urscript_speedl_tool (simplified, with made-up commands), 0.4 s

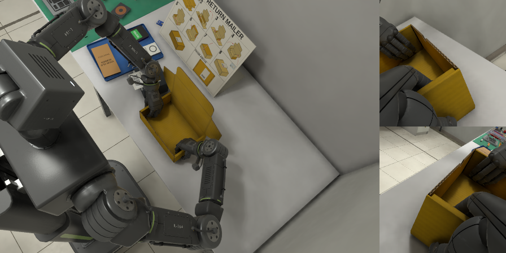R 87 1162 331, -19 96 -20, -69 1 73, 7, tips 12 30 104, 18 49 105, 3 49 104, -10 47 103, -23 48 91. L -52 1161 511, -25 96 -16, -52 1 85, 8, tips 12 -29 105, 18 -49 105, 3 -50 104, -11 -46 102, -23 -47 92. Base. Camera 1934, 10 93 36, 99 -11 0

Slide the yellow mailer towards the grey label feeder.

right: speedl(in_tool([0.010, -0.003, -0.001, 0.00, -0.01, 0.00]), a=5)
right: rq_move(255)
right: set_thumb([0.000, -0.007, 0.003])
right: set_index([0.000, 0.003, -0.002])
right: set_middle([0.000, 0.004, 0.000])
right: set_ring([0.000, 0.000, 0.000])
right: set_little([0.000, 0.000, 0.000])
left: speedl(in_tool([0.010, -0.005, -0.002, 0.00, -0.01, 0.00]), a=5)
left: rq_move(234)
left: set_thumb([0.002, 0.008, 0.001])
left: set_index([0.000, -0.005, 0.001])
left: set_middle([0.000, 0.000, 0.003])
left: set_ring([0.000, 0.000, 0.000])
left: set_little([0.000, 0.000, 0.000])
set_base([0.005, 0.001, 0.001])
